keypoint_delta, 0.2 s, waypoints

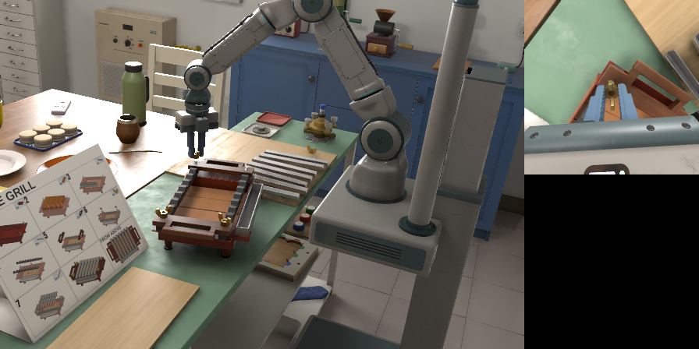R -138 653 1501, 0 100 0, 87 0 50, 18. Base. Camera 802, 3 43 90, 100 -7 0

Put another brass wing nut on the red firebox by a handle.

R500509500516499509486499492 B500500500
